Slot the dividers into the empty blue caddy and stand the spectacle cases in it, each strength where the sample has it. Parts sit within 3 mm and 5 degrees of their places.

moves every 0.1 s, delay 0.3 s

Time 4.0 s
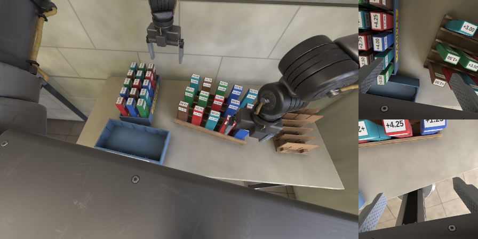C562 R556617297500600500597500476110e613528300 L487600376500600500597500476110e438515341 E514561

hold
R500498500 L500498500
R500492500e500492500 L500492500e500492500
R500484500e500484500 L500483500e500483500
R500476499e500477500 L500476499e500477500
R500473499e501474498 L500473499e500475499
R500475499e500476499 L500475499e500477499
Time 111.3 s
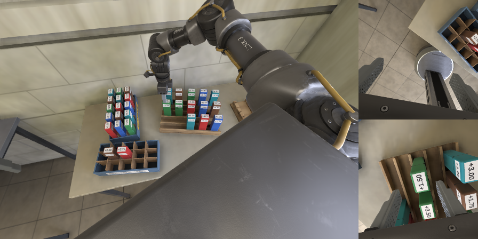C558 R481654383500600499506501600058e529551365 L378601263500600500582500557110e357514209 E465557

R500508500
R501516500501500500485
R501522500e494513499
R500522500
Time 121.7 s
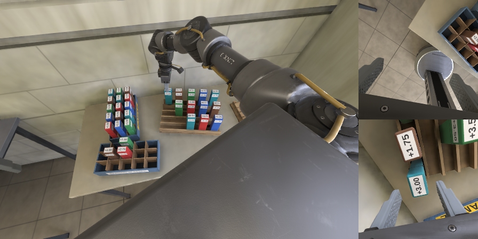C558 R482659407500600500495500400058e515564360 L378601263500600500582500557110e357514209 E465557

R500507500
hold
hold
R500500500500500500484
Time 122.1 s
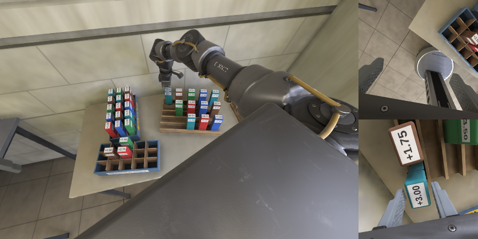C558 R482667407500600500495500400043e512570357 L378601263500600500582500557110e357514209 E465557

hold
hold
hold
hold
R500500500500500500493
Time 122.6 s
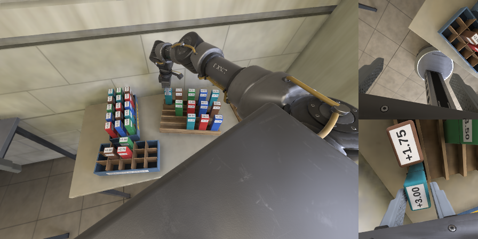C558 R482667407500600500495500400032e512571357 L378601263500600500582500557110e357514209 E465557

R500500500500500500504
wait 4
R501488500
R501475500
R500458500
R500447499
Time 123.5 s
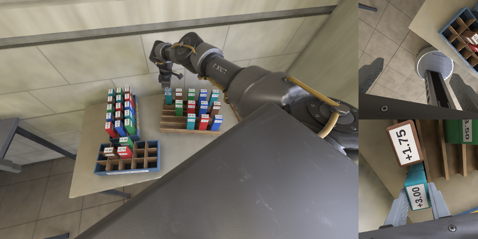C558 R482666407500600500495500400031e513569358 L378601263500600500582500557110e357514209 E465557

R500438499
R500436499
R501439500
R499446497
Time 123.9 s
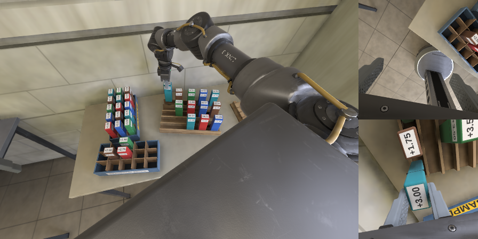C558 R482644407500600501495501400031e520552362 L378601263500600500582500557110e357514209 E465557

R495456485
R490467471
R484477456499499500500
R480483445499498500500e510480498
